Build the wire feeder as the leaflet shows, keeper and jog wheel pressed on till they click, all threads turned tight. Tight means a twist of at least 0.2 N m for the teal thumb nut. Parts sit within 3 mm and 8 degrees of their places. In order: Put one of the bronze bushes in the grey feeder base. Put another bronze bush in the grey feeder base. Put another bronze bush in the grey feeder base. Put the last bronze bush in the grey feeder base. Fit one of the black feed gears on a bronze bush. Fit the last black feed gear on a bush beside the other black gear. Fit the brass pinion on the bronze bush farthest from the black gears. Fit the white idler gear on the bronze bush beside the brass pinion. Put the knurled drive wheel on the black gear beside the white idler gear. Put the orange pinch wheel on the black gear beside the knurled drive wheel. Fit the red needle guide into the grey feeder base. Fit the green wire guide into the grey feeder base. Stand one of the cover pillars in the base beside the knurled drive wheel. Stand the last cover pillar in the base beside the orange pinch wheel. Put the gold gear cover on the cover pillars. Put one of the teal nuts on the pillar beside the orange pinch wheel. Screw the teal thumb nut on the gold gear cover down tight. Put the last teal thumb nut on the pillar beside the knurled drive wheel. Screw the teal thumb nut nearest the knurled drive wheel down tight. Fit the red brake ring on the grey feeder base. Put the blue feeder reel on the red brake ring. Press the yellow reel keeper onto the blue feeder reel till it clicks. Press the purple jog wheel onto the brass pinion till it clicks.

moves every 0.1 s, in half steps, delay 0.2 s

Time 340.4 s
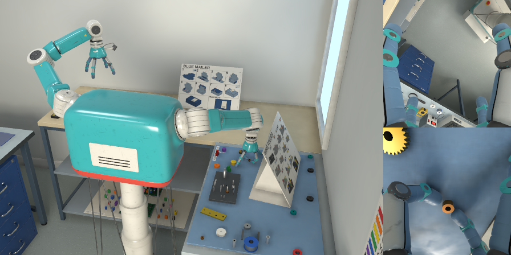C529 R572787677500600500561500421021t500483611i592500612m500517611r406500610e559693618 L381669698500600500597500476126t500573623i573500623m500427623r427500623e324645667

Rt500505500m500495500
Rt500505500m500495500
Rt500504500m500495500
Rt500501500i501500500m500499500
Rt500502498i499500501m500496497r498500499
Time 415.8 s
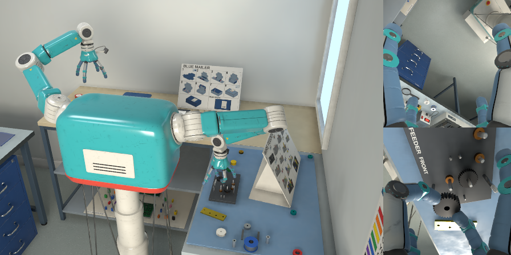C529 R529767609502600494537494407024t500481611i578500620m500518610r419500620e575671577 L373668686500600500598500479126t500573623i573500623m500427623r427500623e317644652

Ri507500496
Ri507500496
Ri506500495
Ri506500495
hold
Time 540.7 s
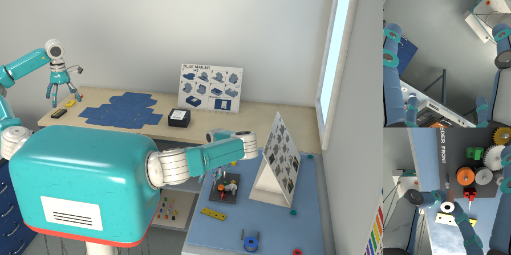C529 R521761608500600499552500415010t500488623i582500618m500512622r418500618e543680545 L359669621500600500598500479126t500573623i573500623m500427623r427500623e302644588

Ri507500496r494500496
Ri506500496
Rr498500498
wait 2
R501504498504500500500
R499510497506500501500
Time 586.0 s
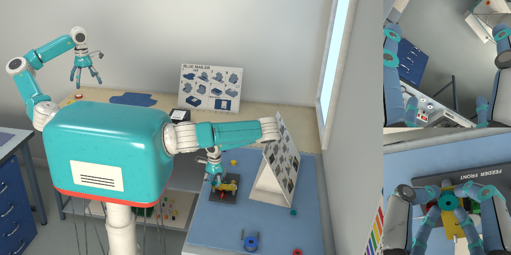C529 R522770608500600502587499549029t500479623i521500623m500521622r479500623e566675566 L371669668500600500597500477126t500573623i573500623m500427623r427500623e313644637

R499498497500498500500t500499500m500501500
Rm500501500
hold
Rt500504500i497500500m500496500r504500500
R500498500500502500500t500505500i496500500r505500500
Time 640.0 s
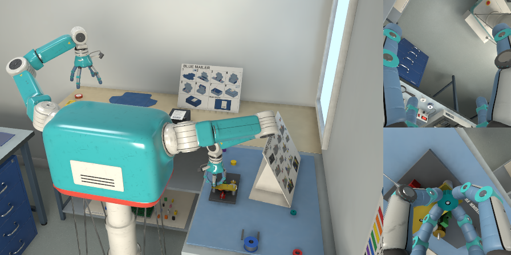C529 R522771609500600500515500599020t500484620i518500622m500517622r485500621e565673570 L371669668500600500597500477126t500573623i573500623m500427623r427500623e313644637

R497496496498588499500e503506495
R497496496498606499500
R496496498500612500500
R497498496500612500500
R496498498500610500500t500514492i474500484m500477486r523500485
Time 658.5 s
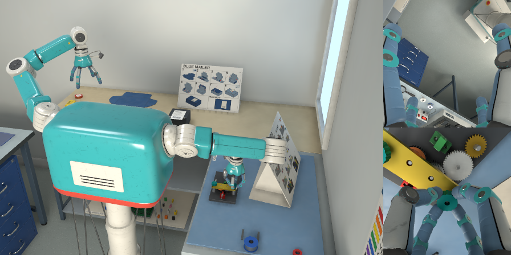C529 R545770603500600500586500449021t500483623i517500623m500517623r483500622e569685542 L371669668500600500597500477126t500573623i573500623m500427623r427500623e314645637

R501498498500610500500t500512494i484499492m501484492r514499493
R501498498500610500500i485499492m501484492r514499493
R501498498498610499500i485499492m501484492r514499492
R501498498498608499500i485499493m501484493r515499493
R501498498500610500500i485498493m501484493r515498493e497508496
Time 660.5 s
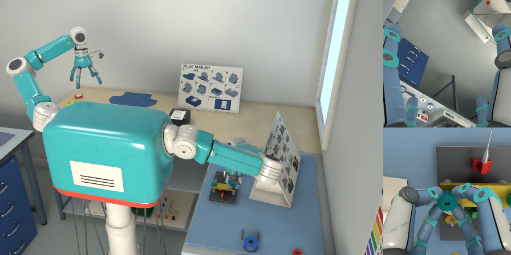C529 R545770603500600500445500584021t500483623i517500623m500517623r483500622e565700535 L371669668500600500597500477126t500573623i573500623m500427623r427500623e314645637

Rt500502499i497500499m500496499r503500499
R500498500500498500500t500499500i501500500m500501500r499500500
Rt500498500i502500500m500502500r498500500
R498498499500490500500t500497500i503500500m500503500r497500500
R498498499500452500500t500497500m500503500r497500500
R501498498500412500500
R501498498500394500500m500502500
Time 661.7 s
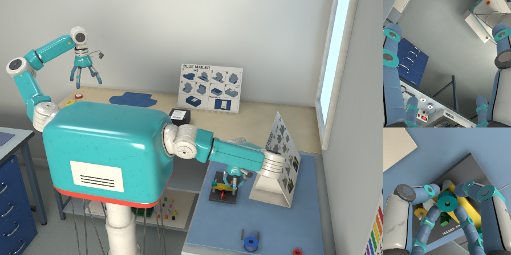C529 R545770603500600500400500491031t500478623i522500623m500522623r478500623e567694538 L371669668500600500597500477126t500573623i573500623m500427623r427500623e314645637

R500498500499390502500
R503496499502392501500
R501496498502392501500
R498498499502390501500
R499498497502390501500
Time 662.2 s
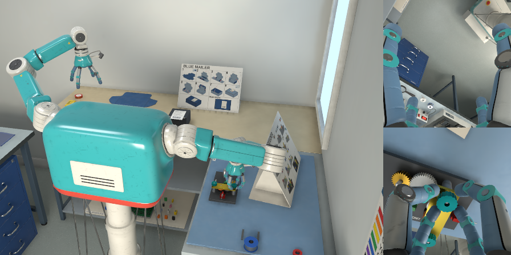C529 R545770603500600500457500410031t500478623i522500623m500522623r478500623e568690540 L371669668500600500597500477126t500573623i573500623m500427623r427500623e314645637

R499498497500390500500
R500498500500392500500
R500498500502392501500
R501496498502390501500
R499496497500390500500
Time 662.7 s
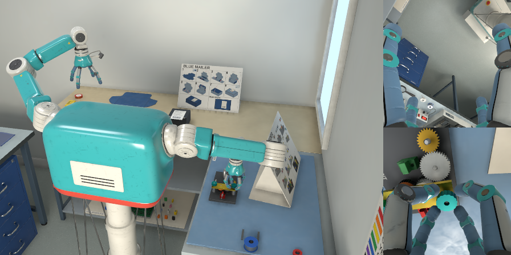C529 R545770603500600500556500417031t500478623i522500623m500522623r478500623e569686542 L371669668500600500597500477126t500573623i573500623m500427623r427500623e314645637

R500498500500390500500
R499498497500392500500
R501498498502392501500
R500498500501390503500
R501498498499390502500
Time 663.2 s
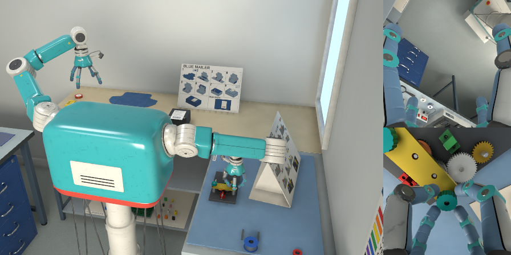C529 R545770603500600500600500507031t500478623i522500623m500522623r478500623e569684543 L371669668500600500597500477126t500573623i573500623m500427623r427500623e314645637

R500496500500392500500
R499498497500390500500
R498498499502390501500e502486510
R499498497502392501500
R501496498500398500500
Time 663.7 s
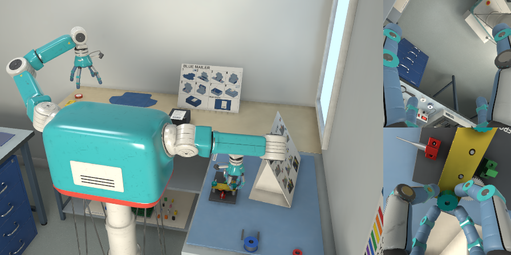C529 R545770603500600500544500590031t500478623i522500623m500522623r478500623e569681545 L371669668500600500597500477126t500573623i573500623m500427623r427500623e314645637

R499496497500422500500
R499496497500454500500
R499496497500478500500
hold
hold
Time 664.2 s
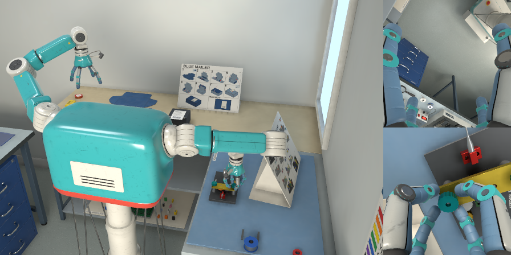C529 R545770603500600500474500597031t500478623i522500623m500522623r478500623e570679546 L371669668500600500597500477126t500573623i573500623m500427623r427500623e314645637

Rt500504500i496500500m500495500r505500500
Rt500505500i495500500m500494500
R500498500500502500500t500505500i495500500m500494500r506500500
Rt500505500i494500500m500499499r506500500
R499498497500504500500t500501499i497500498m500495497r504500498
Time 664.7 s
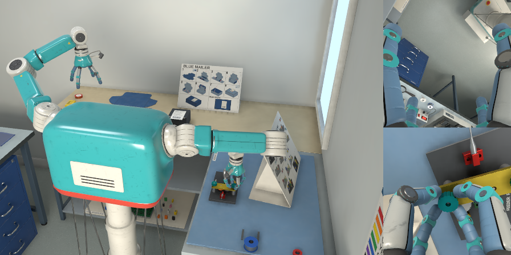C529 R545770603500600500475500597024t500483623i518500624m500520624r482500624e570679546 L371669668500600500597500477126t500573623i573500623m500427623r427500623e314645637

R499498497500512500500t500505497i491500495m500488495r510500495
R501498498500548500500t500509495i485500492m500482492r516500491
R501496498500584500500t500510495i483500492m500481491r518500491
R499496497500600500500i484500492r517500491
R501496498498604499500
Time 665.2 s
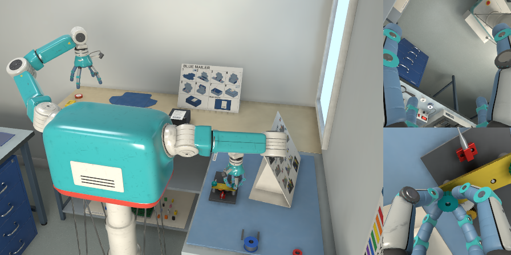C529 R545770603500600500520500598020t500485622i517500623m500518623r484500623e569680545 L371669668500600500597500477126t500573623i573500623m500427623r427500623e314645637

R501496498498602499500
R502496496501604498500
R502496496501606498500
R502496496498604499500
R502496496498604499500
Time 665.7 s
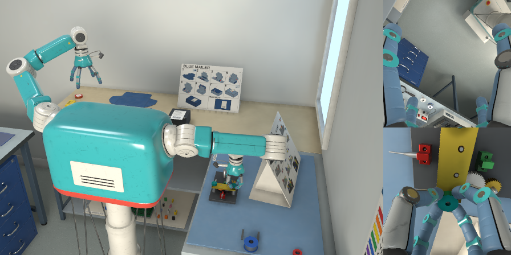C529 R544770603500600500589500547020t500484622i517500623m500518623r484500623e569682543 L371669668500600500597500477126t500573623i573500623m500427623r427500623e314645637

R502496496498604499500
R502496496499604497500
R503496495499604497500
R503496495500604500500
R503496495500604500500e499500497
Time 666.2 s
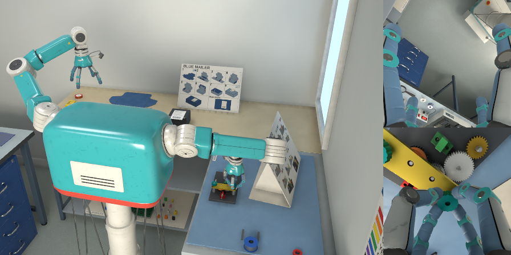C529 R544770604500600500583500444020t500484623i517500623m500517623r484500623e569685542 L371669669500600500597500477126t500573623i573500623m500427623r427500623e314645637

R501496494498604499500
R501496494498604499500m500484493r516500492
R501496494498604499500
R501496494498604499500
R500496496498604499500
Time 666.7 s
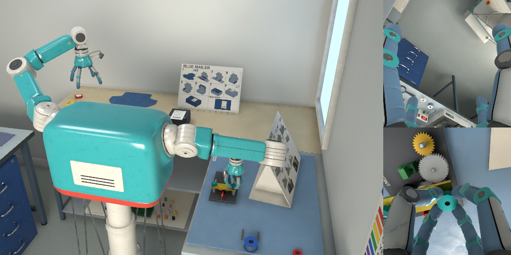C529 R545770604500600500508500400020t500484623i517500623m500517623r483500623e568687541 L371669669500600500597500477126t500573623i573500623m500427623r427500623e314645637

R500496496498606499500
R498496495498604499500
R498496495498604499500
R498496495498606499500
R498496495500604500500
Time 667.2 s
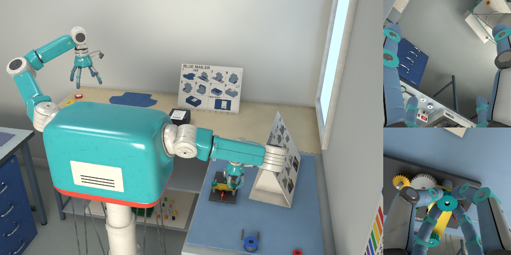C529 R545770603500600500421500439020t500484623i517500623m500517624r483500623e568691539 L371669669500600500597500477126t500573623i573500623m500427623r427500623e314645637

R497496496501604498500
R497496496498604499500
R499496497498604499500
R499496497500602500500i485499492m500483491r517499490
R499494497500604500500
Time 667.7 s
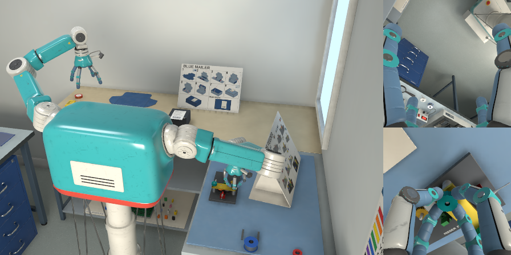C529 R545770603500600500409500542020t500484622i516500623m500518624r483500623e566696537 L371669668500600500597500477126t500573623i573500623m500427623r427500623e314645637

R498494499500596500500
R498496499500560500500
R498494499500522500500
hold
hold
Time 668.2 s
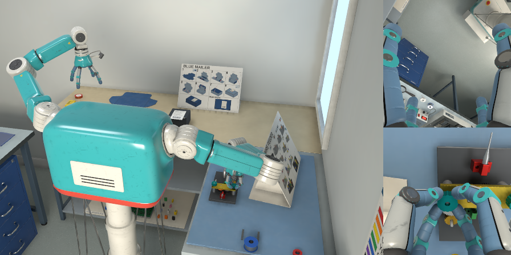C529 R545770603500600500446500584020t500484622i517500623m500518624r483500623e565700535 L371669668500600500597500477126t500573623i573500623m500427623r427500623e314645637

hold
Ri485499492r517499491
hold
R498492499
hold
R498492499
hold
Ri485499492r517499491
Rt500505497i492499496m500491496r509499496
R498492499500498500500t500501500i499500500m500499500r501500500
Rt500499500i501500500m500501500r499500500
R498494499501498498500t500498500i503500500m500503500r498500500
R498496499500474500500t500497499i504500499m500504499r497500499e504488505
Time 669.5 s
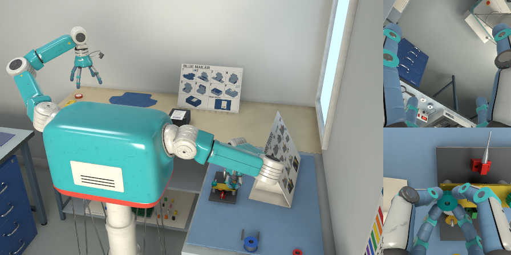C529 R545770603499600500445500583023t500482623i518500623m500519624r481500624e565700535 L371669668500600500597500477126t500573623i573500623m500427623r427500623e314645637

R499498497500430500500
R501498498500402500500t500498500i502500500m500502500
R499498497500392500500m500502500
R501498498500392500500m500501500r499500500
R499498497500390500500t500499500i501500500
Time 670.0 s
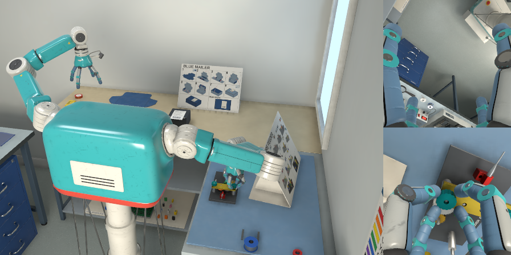C529 R545769603500600500409500542030t500479623i521500623m500522623r479500623e566695537 L371669668500600500597500477126t500573623i573500623m500427623r427500623e314645637

R501498498502390501500m500500499
R499498497501390503500
R501496498500390500500m500499500
R500496500500392500500
R498498499500390500500
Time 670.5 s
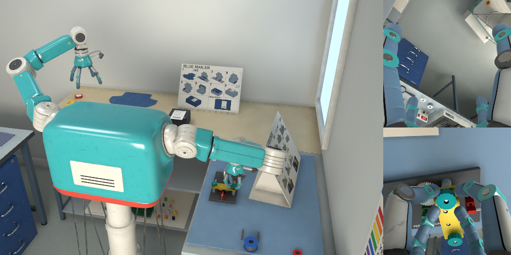C529 R545770603500600500418500443031t500478623i522500623m500523623r478500623e568691539 L371669668500600500597500477126t500573623i573500623m500427623r427500623e314645637

R499498497502390501500
R501498498502390501500
R501498498500390500500
R500498500500390500500
R500496500502392501500
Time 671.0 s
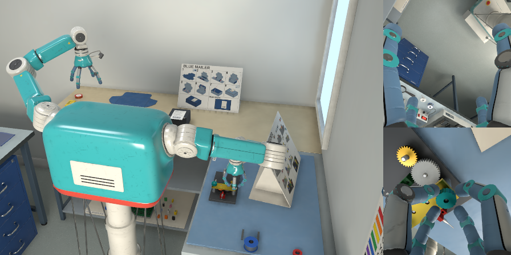C529 R545770603500600500518500402031t500478623i522500623m500522623r478500623e568687541 L371669668500600500597500477126t500573623i573500623m500427623r427500623e314645637

R501496498502390501500
R499498497500390500500
R498498499500390500500
R499498497499390502500
R501496498499390502500
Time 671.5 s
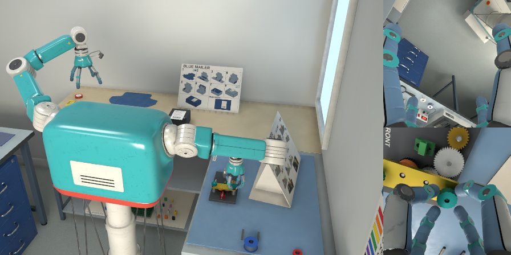C529 R545770603500600500590500456031t500478623i522500623m500522623r478500623e569684542 L371669668500600500597500477126t500573623i573500623m500427623r427500623e314645637

R501498498502390501500
R500498500502390501500
R500496500500390500500
R499498497500392500500
R498498499502392501500
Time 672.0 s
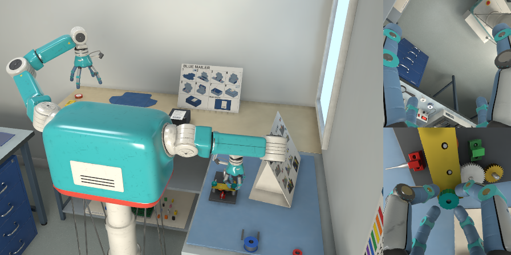C529 R545769603500600500583500556031t500478623i522500623m500522623r478500623e569682544 L371669668500600500597500477126t500573623i573500623m500427623r427500623e314645637

R501498498502392501500
R501496498500390500500
R498498499500408500500
R498500499500436500500e501492507
R501500498500466500500
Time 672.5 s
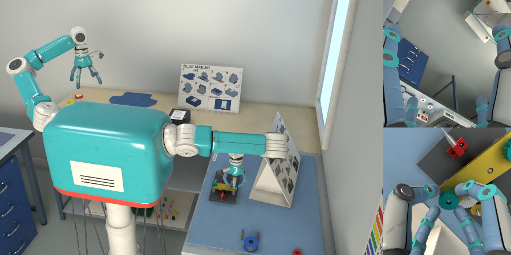C529 R545769603500600500496500600031t500478623i522500623m500522623r478500623e569680545 L371669668500600500597500477126t500573623i573500623m500427623r427500623e314645637

hold
hold
R498496499500500500500
hold
Rt500504500i493500500m500495500r504500500
R500498500500502500500i491500500
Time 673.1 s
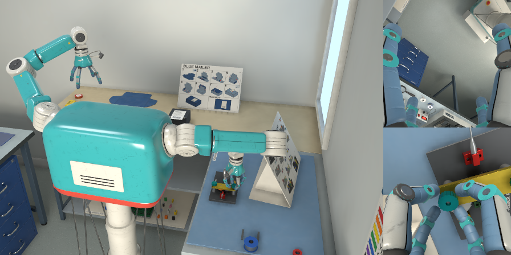C529 R545770603500600500474500596031t500478623i522500623m500522623r478500623e570679546 L371669668500600500597500477126t500573623i573500623m500427623r427500623e314645637

Rt500504500i496500500m500495500r504500500
R501498498500502500500t500504500i498500500m500500499r505500500
R501498498500504500500t500504500i501500500r499500500
R499498497500504500500t500502499i494500498m500493498r504500498
R499498497500528500500t500505497i488500495m500486495r510500495
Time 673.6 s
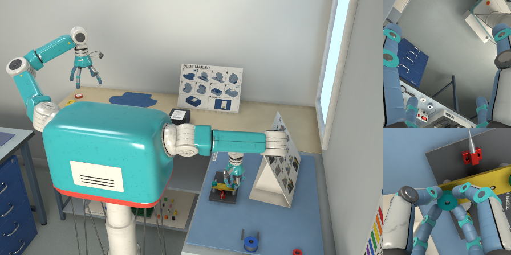C529 R545770603500600500476500597024t500483623i518500624m500520623r481500624e569679546 L371669668500600500597500477126t500573623i573500623m500427623r427500623e314645637

R500498500500568500500t500509495i482500491m500480491r517500492
R501498498500594500500r517500492
R501498498500602500500t500509495
R501498498498604499500r515500492
R502496496498604499500
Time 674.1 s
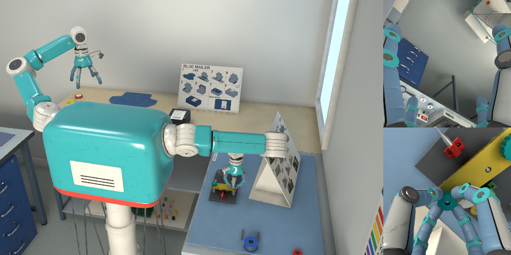C529 R544770603500600500538500593021t500484622i516500623m500518623r483500622e569681545 L371669668500600500597500477126t500573623i573500623m500427623r427500623e314645637

R502496496498604499500
R502498496498604499500
R500496496499604497500
R500496496499606497500
R500498496500606500500
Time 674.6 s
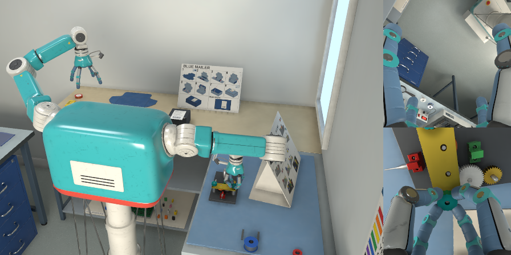C529 R544770604500600500600500510021t500484622i517500623m500518623r483500622e569683543 L371669668500600500597500477126t500573623i573500623m500427623r427500623e314645637

R500496496500604500500
R500496496498602499500e500504496
R500496496498604499500
R498496495498606499500
R498496495500604500500
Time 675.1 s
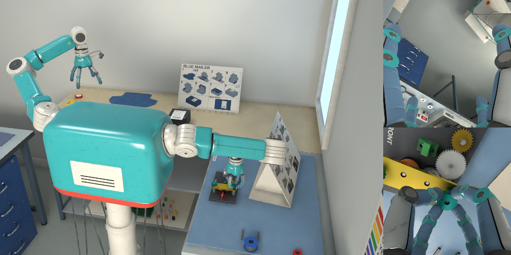C529 R545770604500600500562500422021t500484622i516500623m500517623r483500622e569686542 L371669669500600500597500477126t500573623i573500623m500427623r427500623e314645637

R498496495500604500500m501484492r514501493
R498496495498606499500
R497496496498604499500
R497496496500604500500
R497496496500604500500
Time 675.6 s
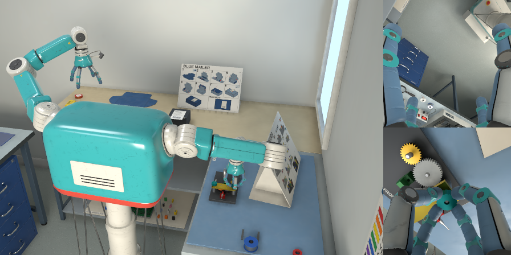C529 R545770603500600500469500405021t500483622i516500623m500517623r483500622e568689540 L371669668500600500597500477126t500573623i573500623m500427623r427500623e314645637

R497496496500604500500e498508495
R497496496500604500500
R497496496500604500500
R496496498498604499500
R498496499498604499500
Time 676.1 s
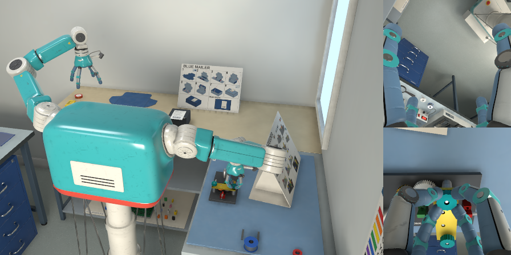C529 R545770603500600500406500465021t500483622i516500623m500517623r482500623e567692538 L371669668500600500597500477126t500573623i573500623m500427623r427500623e314645637

R498496499500602500500
R498496499500604500500
R498496499500604500500
R498496499500602500500
R498496499500578500500
